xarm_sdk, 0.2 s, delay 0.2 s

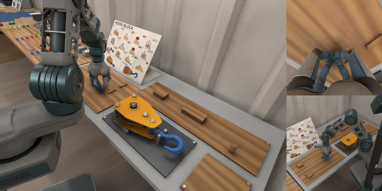R 402 303 18, 0 0 -100, 31 -95 -1, 10, tips 0 -14 157, 16 0 157, 0 15 157, -14 0 157. Base. Camera 252 -461 540, 38 70 -60, 90 -44 5
arm.set_servo_cartesian([402.1, 303.2, 17.8, -179.7, 0.1, 18.0])
arm.set_gripper_position(55)
arm.move_thumb(0.0, -14.3, 156.5)
arm.move_index(15.5, 0.0, 157.0)
arm.move_middle(0.0, 15.1, 156.9)
arm.move_ring(-13.8, 0.0, 157.3)
base.move(0.0, 0.0, 0.0)

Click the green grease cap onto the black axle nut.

arm.set_servo_cartesian([405.7, 288.3, 38.3, -179.7, 0.1, 18.0])
arm.set_gripper_position(0)
arm.move_thumb(0.0, -3.4, 150.7)
arm.move_index(-2.5, 0.0, 146.9)
arm.move_middle(0.0, -2.1, 147.8)
arm.move_ring(4.2, 0.0, 146.2)
